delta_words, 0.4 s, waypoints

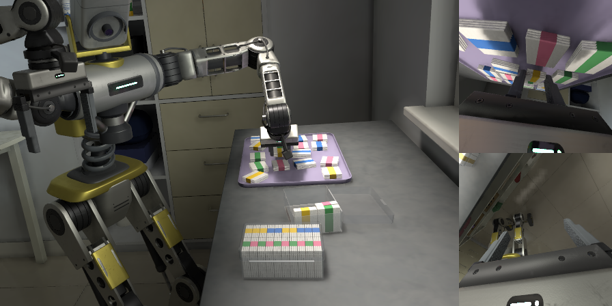R -312 210 770, 0 100 0, -57 0 -82, 110. L 118 477 1348, 5 73 68, -100 1 7, 38. Base. Camera 518, -3 33 94, 100 8 0

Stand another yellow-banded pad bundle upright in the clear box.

R right 0 L right 2 up 89 near 102 tipnear 24 ccw 1 tipleft 1 close 1 B500500500
